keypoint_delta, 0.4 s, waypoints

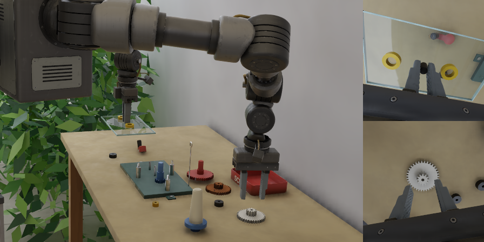R 212 559 1371, 0 100 0, -99 0 -13, 40. L -166 518 1899, 0 100 0, 34 0 -94, 13. Base. Camera 627, 1 26 97, 100 -5 0

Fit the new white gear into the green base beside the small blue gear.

R502545502500500498500500497 L500500500495499512504499488 B500500500
